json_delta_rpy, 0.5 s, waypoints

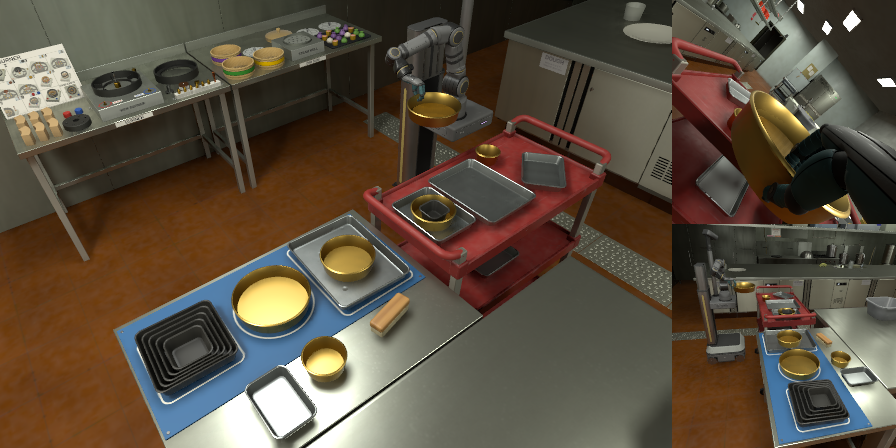R 190 -362 1042, 35 0 -94, 94 0 35, 0, tips 13 27 105, 16 39 100, 3 39 98. Base. Camera 1520 -1707 1990, -63 42 -66, 58 81 -5

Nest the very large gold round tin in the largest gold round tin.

{"arm": {"position": {"x": 0.1, "y": 0.0, "z": 0.6}, "rotation": {"roll": 0.0, "pitch": -0.3, "yaw": 0.0}, "thumb": {"thumb_x": -0.6, "thumb_y": 24.4, "thumb_z": -9.8}, "index": {"index_x": 1.1, "index_y": -13.7, "index_z": -9.4}, "middle": {"middle_x": 2.9, "middle_y": -11.2, "middle_z": -9.7}}, "base": {"forward": 8.9, "left": -135.0, "turn_left": 0.1}}
